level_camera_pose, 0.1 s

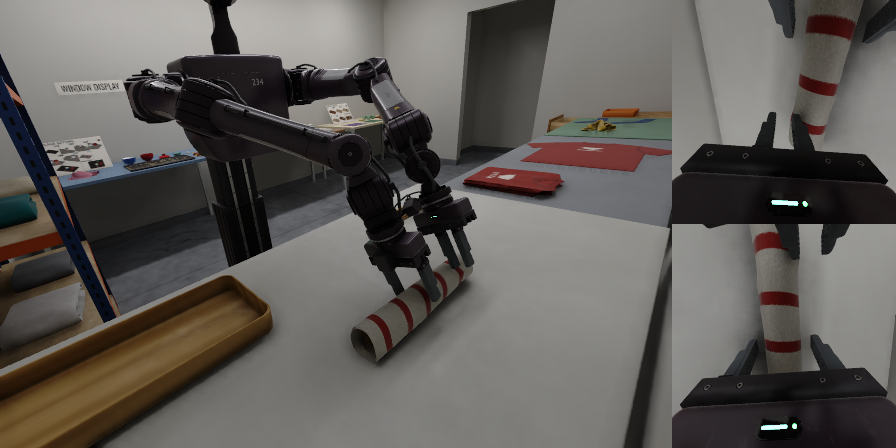R 122 367 483, 37 92 -11, 63 -33 -70, 75. L 228 341 536, 32 88 -36, -58 48 66, 22. Base. Camera 1273, -3 40 91, 100 8 0
R531592371537592489563467430075 L557585384532588464442548566022 B500500500

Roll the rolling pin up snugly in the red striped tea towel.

R532595370538592489562466430075 L558581383531588464442548566023
